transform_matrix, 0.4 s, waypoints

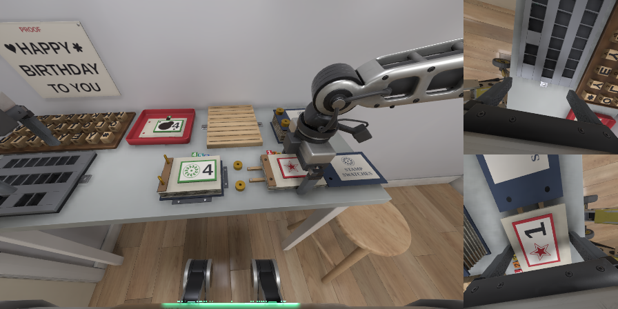R 352 -159 19, 1 0 -100, -100 -7 -1, 110. L 314 404 99, 0 0 -100, 100 7 0, 110. Base. Head 0 49. Camera 118 0 341, 66 0 -75, 0 -100 0
right matrix: 0.066 -0.998 0.005 0.352 -0.998 -0.066 0.001 -0.159 -0.001 -0.005 -1.000 0.019; gripper: 0.110
left matrix: -0.072 0.997 0.000 0.314 0.997 0.072 0.001 0.404 0.001 0.000 -1.000 0.099; gripper: 0.110
base: 0.000 0.000 0.000
head: -0.001 0.848

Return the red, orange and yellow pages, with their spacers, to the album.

right matrix: 0.066 -0.998 0.006 0.352 -0.998 -0.066 0.002 -0.159 -0.001 -0.006 -1.000 0.019; gripper: 0.095
head: -0.004 0.847
